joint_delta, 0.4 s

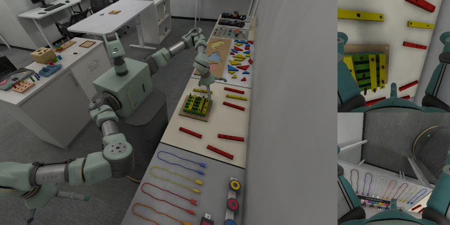R joints 105 24 66 111 26 126 -94, 165 -587 197, 0 0 -100, 0 100 0, 142, tips 0 -108 127, 96 55 129, -96 55 129. L joints 121 59 -115 130 -137 111 77, 439 345 124, 30 30 -91, 63 65 42, 142, tips 0 101 134, 87 -50 134, -87 -50 134. Torso joints 250. Base. Camera 621 -488 838, -36 55 -75, 87 49 -5

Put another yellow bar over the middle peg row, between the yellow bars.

R502500499499498500500500t500499499i500500500m500500500 L530528466484503573589500t500500500i501499500m499500499 T499 B500500500
